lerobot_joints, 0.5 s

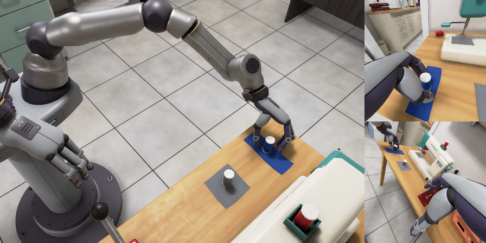R joints -37 20 121 -59 25 58, 464 0 246, 0 0 -100, 91 42 0, 106, tips 16 -12 136, 28 115 137, 5 116 138, -18 116 134. L joints 36 57 62 -134 -21 138, 709 507 30, 25 -43 -87, -87 -50 0, 53, tips 16 -17 137, 26 -86 138, 6 -86 137, -15 -86 133. Camera 896 -64 815, -44 45 -78, 72 70 0
{"right_j1.pos": -37.3, "right_j2.pos": 19.7, "right_j3.pos": 120.9, "right_j4.pos": -59.2, "right_j5.pos": 24.6, "right_j6.pos": 58.0, "right_grip.pos": 100, "right_thumb_x.pos": 16.4, "right_thumb_y.pos": -12.1, "right_thumb_z.pos": 135.7, "right_index_x.pos": 28.4, "right_index_y.pos": 114.7, "right_index_z.pos": 137.3, "right_middle_x.pos": 5.5, "right_middle_y.pos": 115.8, "right_middle_z.pos": 137.9, "right_ring_x.pos": -17.6, "right_ring_y.pos": 115.8, "right_ring_z.pos": 133.9, "left_j1.pos": 35.8, "left_j2.pos": 56.9, "left_j3.pos": 61.8, "left_j4.pos": -133.6, "left_j5.pos": -21.3, "left_j6.pos": 138.0, "left_grip.pos": 50, "left_thumb_x.pos": 16.1, "left_thumb_y.pos": -16.7, "left_thumb_z.pos": 136.8, "left_index_x.pos": 25.7, "left_index_y.pos": -86.1, "left_index_z.pos": 137.7, "left_middle_x.pos": 5.5, "left_middle_y.pos": -86.5, "left_middle_z.pos": 137.4, "left_ring_x.pos": -14.9, "left_ring_y.pos": -85.6, "left_ring_z.pos": 133.5}

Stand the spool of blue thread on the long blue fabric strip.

{"right_j1.pos": -37.3, "right_j2.pos": 19.7, "right_j3.pos": 120.9, "right_j4.pos": -59.2, "right_j5.pos": 24.5, "right_j6.pos": 58.0, "right_grip.pos": 100, "right_thumb_x.pos": 16.4, "right_thumb_y.pos": -12.1, "right_thumb_z.pos": 135.7, "right_index_x.pos": 28.4, "right_index_y.pos": 114.7, "right_index_z.pos": 137.3, "right_middle_x.pos": 5.5, "right_middle_y.pos": 115.7, "right_middle_z.pos": 137.9, "right_ring_x.pos": -17.6, "right_ring_y.pos": 115.8, "right_ring_z.pos": 133.9, "left_j1.pos": 36.9, "left_j2.pos": 54.4, "left_j3.pos": 59.6, "left_j4.pos": -139.8, "left_j5.pos": -25.4, "left_j6.pos": 144.3, "left_grip.pos": 50, "left_thumb_x.pos": 16.2, "left_thumb_y.pos": -16.2, "left_thumb_z.pos": 136.8, "left_index_x.pos": 25.6, "left_index_y.pos": -86.4, "left_index_z.pos": 137.6, "left_middle_x.pos": 5.5, "left_middle_y.pos": -86.7, "left_middle_z.pos": 137.4, "left_ring_x.pos": -15.1, "left_ring_y.pos": -86.4, "left_ring_z.pos": 133.5}
